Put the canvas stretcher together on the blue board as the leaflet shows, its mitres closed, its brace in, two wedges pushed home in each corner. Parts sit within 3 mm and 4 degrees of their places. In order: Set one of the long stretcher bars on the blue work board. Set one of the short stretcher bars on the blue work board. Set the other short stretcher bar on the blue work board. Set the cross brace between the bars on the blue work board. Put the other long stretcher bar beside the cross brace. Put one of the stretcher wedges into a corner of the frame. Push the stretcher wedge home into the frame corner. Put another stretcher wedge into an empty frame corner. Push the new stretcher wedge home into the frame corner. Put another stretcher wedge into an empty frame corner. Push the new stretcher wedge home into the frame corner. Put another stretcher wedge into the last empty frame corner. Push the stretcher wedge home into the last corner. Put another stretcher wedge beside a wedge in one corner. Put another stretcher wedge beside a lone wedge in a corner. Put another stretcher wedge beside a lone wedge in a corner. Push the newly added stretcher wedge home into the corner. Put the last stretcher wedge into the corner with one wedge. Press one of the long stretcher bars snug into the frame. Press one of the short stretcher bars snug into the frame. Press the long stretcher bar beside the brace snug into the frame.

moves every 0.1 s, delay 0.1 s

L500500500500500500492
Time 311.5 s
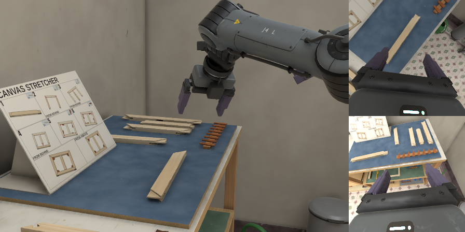C514 R602552584419554523526497597094e676461616 L515561496478582552596511524094e565519394

L494494508498504499500
L485485520494510498483
L477478529493514497500e456462542
L477478530493515496492e453447541
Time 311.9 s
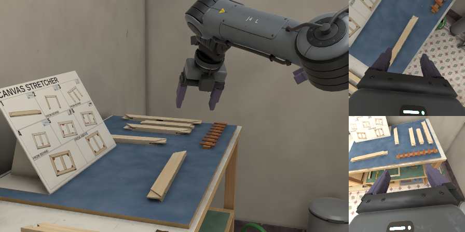C514 R602552584419554523526497597094e676462616 L511557502485585550599510514077e559515401

L478478527492514496500e459441543
L479478527493514496495e468439548
L481479525495513496500e479443548
L483482520496511497500e489450547
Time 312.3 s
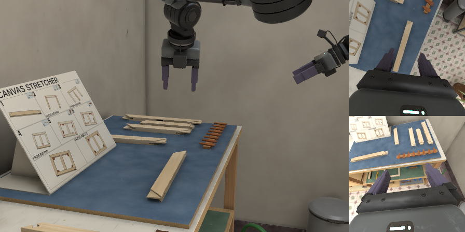C514 R602552584419554523526497597094e676462616 L501546515502591542599503489064e540484426

L488488514497508498500e497464538
L492492509498505499500e501477527
L495496504499503499500e502486516
L498498502500501500497
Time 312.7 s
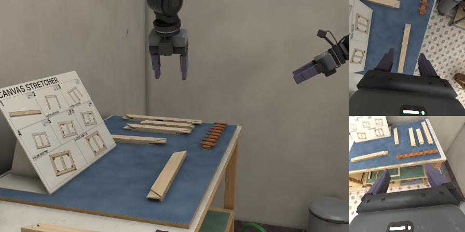C514 R602552584419554523526497597094e676462616 L497543520508592538598500480064e539474438

L500500500500500500497
L500501499500500500497
hold
hold
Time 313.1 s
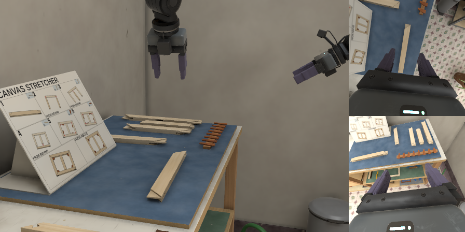C514 R602552584419554523526497597094e676461616 L497542520508592538598500479061e539472439

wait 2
R499501499
R497502498499500500500
R495502496497499501500
R494503494496499501500
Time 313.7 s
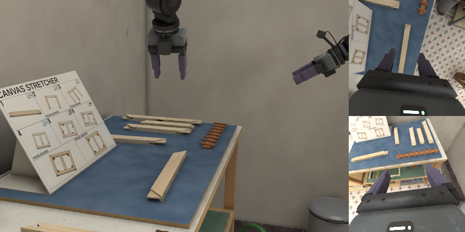C514 R601553583419554521525500597094e676462616 L497542520508592538598500479061e539472439

R492504492496499501500
R490505490495499502500
R489506489495498501500
R487507487494498501500
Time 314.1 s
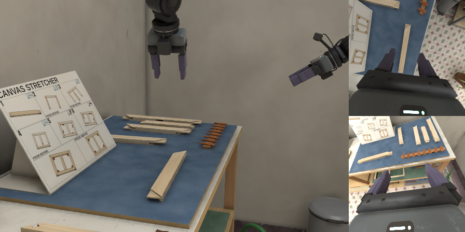C514 R597555579417554516523507597094e677465615 L497542520508592538598500479061e539472439

R484507486493497502500
R483507483492497502500
R482507481491497501500e495511500
R479507479491496501500
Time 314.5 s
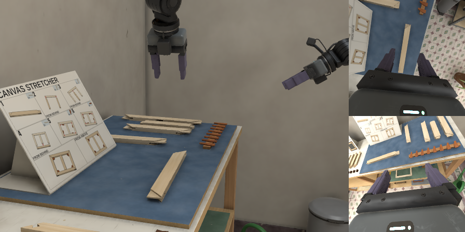C514 R590558572415553507519518596094e677471614 L497542520508592538598500479061e539472439

R475507476490495501500
R475508475489494500500 L500500500
R476506475490494499500e490512500
R475505473490494499500e486514500
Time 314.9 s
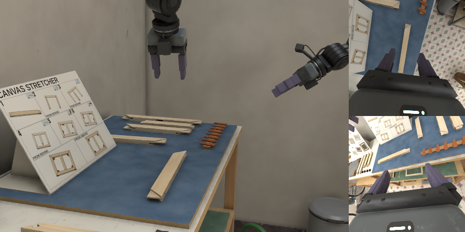C514 R579561561415552492511533594094e673478614 L497542520508592538598500479061e539472439

R473504472490493499500e484514500
R474503471491492498500e482512500
R474502472492492497500e479511500
R473501472492492496500e476510500
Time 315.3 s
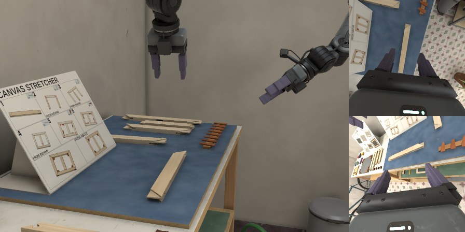C514 R568562550418552477503544590094e668483614 L497542520508592538598500479061e539472439

R474499472493491496500e475509500
R475498474495491495500e473507499
R476498476496491494500e470504499
R477496479497491494500e468499499
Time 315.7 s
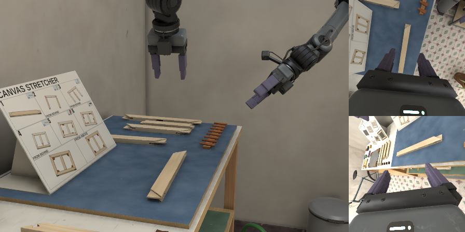C514 R557562538425554462495553585094e656487613 L497542520508592538598500479061e539472439

R478495482499492493500e467496499
R479495486501493492500e467494499
R480494489502493492500e466491498
R481493494504494492500e466487498
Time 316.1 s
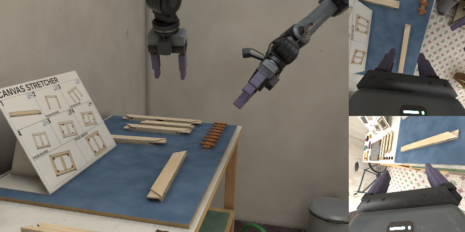C514 R546560530438563453491554584094e638485612 L497542520508592538598500479061e539472439

R481492499505495492500e467484497
R482491503507496492500e468481496
R482488507508498493500e470477496
R482487511509499493500e472477495
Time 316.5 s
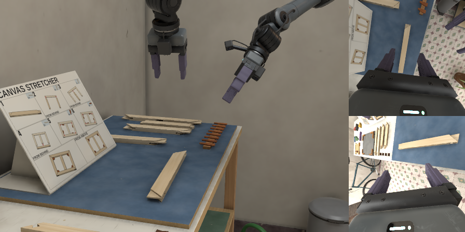C514 R538556531448573456492547588094e624477611 L497542520508592538598500479061e539472439

R484486515510500493500e474476494
R484483517510502494500e476472494
R485482520510503495500e478473492
R486480521511504495500e481472493
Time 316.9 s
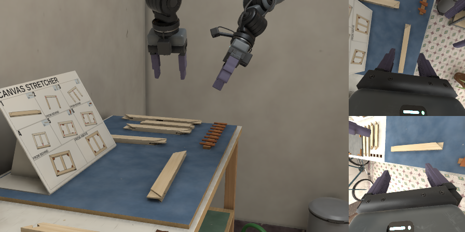C514 R531550538454582467497535593094e616468609 L497542520508592538598500479061e539472439

R487479523511504496500e483471492
R487478523511505497500e485474492
R489478523510505497500e488475492
R490477521509505498500e491475493
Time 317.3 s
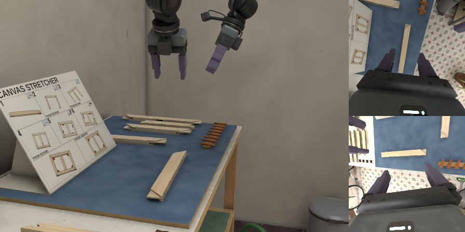C514 R525539549457589486506518598094e608453605 L497542520508592538598500479061e539472439

R492478521509506498500e491478492
R493479519508506499500e493481493
R494481517507505500500e494482493
R496483515506504500500e497484495
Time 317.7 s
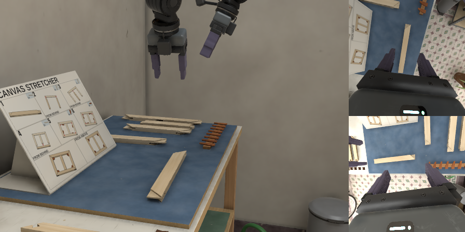C514 R522530557458591499514508599094e606446603 L497542520508592538598500479061e539472439

R497485512505503500500e497488495
R497488509504503500500e497492496
R498492507e498493497
R499495504501501500500e499495498
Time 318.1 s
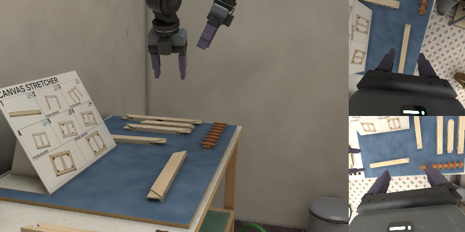C514 R521524562458591507519501598094e605440601 L497542520508592538598500479061e539472439

hold
hold
hold
hold
hold
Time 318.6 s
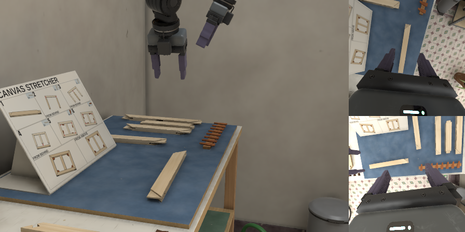C514 R521524563458591508519500598094e605440601 L497542520508592538598500479061e539472439

R500503500 L500503500
R500507500e499507499 L500507500e500508500
R500512500e499513499 L500513500e500514500
R500517500e499518499 L500517500e500518500
R500521500e499521500 L500521500e500520500
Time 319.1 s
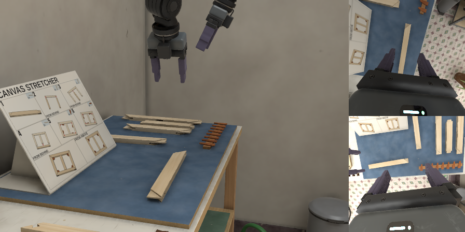C514 R521528562458591508519500598094e605445601 L497547520508592538598500479061e539478439

R500526500e498524500 L500526500e501522501
R500524500e499522500 L500524500e501521501
R500520500e499520499 L500520500e500520500
R500519500e500519499 L500518500e500520499
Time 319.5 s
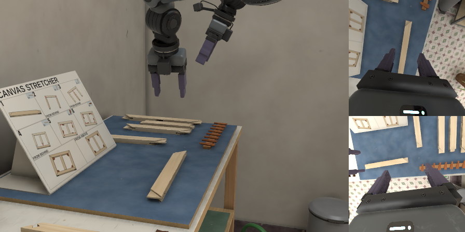C514 R521538563458591508519500598094e605454601 L497557520508592538598500479061e540487440

R500520500e499520499 L500519500e500520499
R500521500e499521500 L500521500e500520500
R500519500e499520500 L500520500e500519500
R500518500e499518500 L500519500e500519500
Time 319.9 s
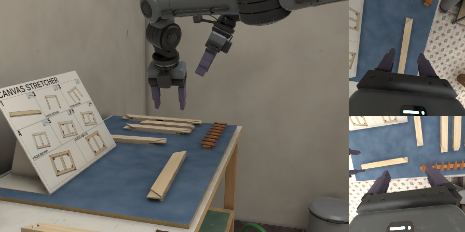C514 R521547563458591508519500598094e604463601 L497566520508592538598500479061e540496440

R500518500e499518499 L500518500e500518500
R500518500e499518499 L500517500e500518500
R500517500e500519500 L500517500e500518500
R500517500e500518500 L500517500e500518500
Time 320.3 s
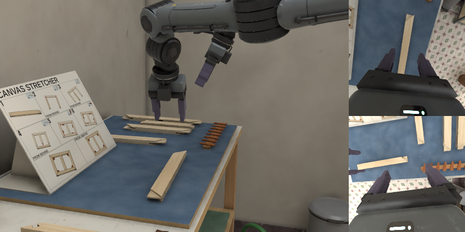C514 R521555563458591508519500598094e604471601 L497574520508592538598500479061e540504440

R501517500e500517499 L500517500e500517500
R500518500e499518499 L500518500e500518500
R500517500e499518499 L500517500e500517500
R500517500e499517499 L500517500e500517500
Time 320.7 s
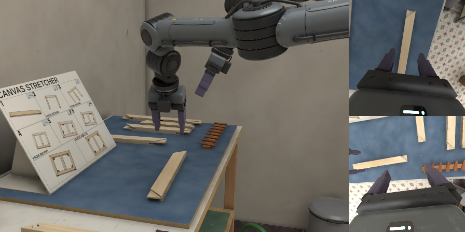C514 R521562563458591508519500598094e605477601 L497581520508592538598500479061e540510440

R500517500e499518499 L499517500e500517500
R500519500e499519499 L500519500e500519500
R500518500e499519499 L500518500e500519500
R500516500e500518499 L500517500e499518499
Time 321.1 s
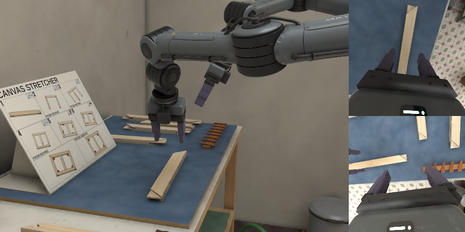C514 R521571562458591508519500598094e604487601 L497590520508592538598500479061e540520440

R500513500e501516499 L500513500e499516499
R500508500e500510500 L500507500e499511499
Re500504500
hold
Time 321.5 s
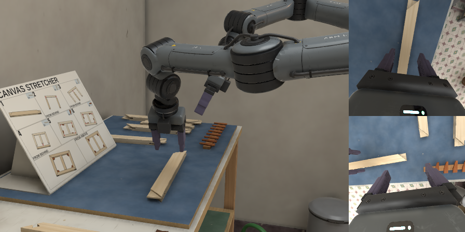C514 R521576562458591508519500598094e605491601 L497594520508592538598500479061e539524439

L500501500
hold
hold
L500512500
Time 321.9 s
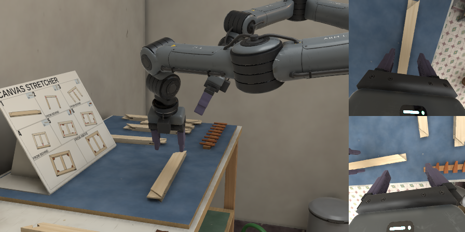C514 R521576562458591508519500598094e605492601 L497594520508592538598500479061e539524439

L500524500e502506502
L501528500
L500526500
L499525500
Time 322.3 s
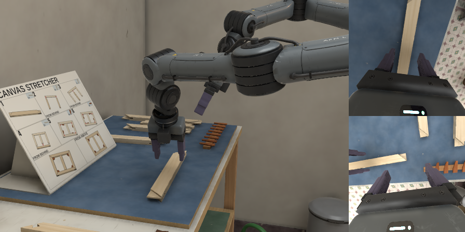C514 R521576562458591508519500598094e605492601 L497602520508592538598500479061e540527440

L500522500
L500516500500499500500
L500510500
R500500500 L500506500
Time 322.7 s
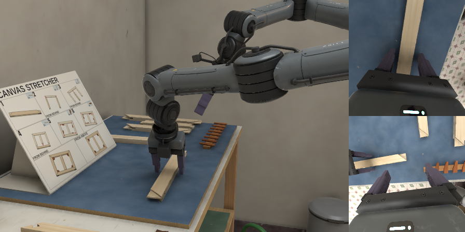C514 R521576562458591508519500598094e605492601 L497612520508592538598500480061e542531443

hold
L500500500
L500500500500500500460
L500500500500500500460
L500500500500500500460
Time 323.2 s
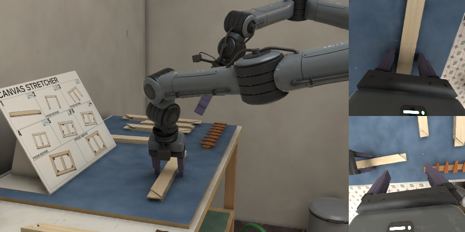C514 R521576562458591508519500598094e605492601 L497613520508592538598500480061e542531443

hold
L500500500500500500460
L500500500500500500462
hold
